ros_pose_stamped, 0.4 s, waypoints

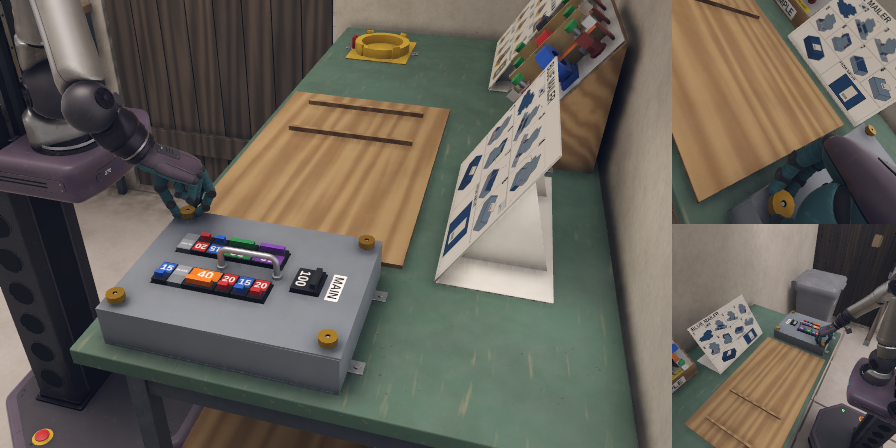R 361 -116 88, 0 1 -100, 85 53 0, 16, tips 11 31 124, 24 59 125, 6 66 125, -10 43 56, -22 41 51. Base. Camera 844 -919 672, -21 80 -56, 96 26 1
pose: {position: {x: 0.3610, y: -0.1164, z: 0.0881}, orientation: {x: -0.486, y: -0.874, z: -0.004, w: 0.003}}
gripper: {position: 0.0164}
thumb: {thumb_x: 0.0108, thumb_y: 0.0313, thumb_z: 0.1238}
index: {index_x: 0.0242, index_y: 0.0594, index_z: 0.1248}
middle: {middle_x: 0.0055, middle_y: 0.0661, middle_z: 0.1254}
ring: {ring_x: -0.0098, ring_y: 0.0429, ring_z: 0.0559}
little: {little_x: -0.0218, little_y: 0.0414, little_z: 0.0509}
base: {forward: 0.0000, left: 0.0000, turn_left: 0.000}

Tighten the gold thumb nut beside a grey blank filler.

pose: {position: {x: 0.3618, y: -0.1165, z: 0.0928}, orientation: {x: -0.494, y: -0.870, z: -0.003, w: 0.000}}
gripper: {position: 0.0392}
thumb: {thumb_x: 0.0134, thumb_y: 0.0164, thumb_z: 0.1240}
index: {index_x: 0.0248, index_y: 0.0754, index_z: 0.1250}
middle: {middle_x: 0.0068, middle_y: 0.0794, middle_z: 0.1248}
ring: {ring_x: -0.0098, ring_y: 0.0409, ring_z: 0.0599}
little: {little_x: -0.0218, little_y: 0.0414, little_z: 0.0539}
base: {forward: -0.0002, left: 0.0001, turn_left: 0.000}
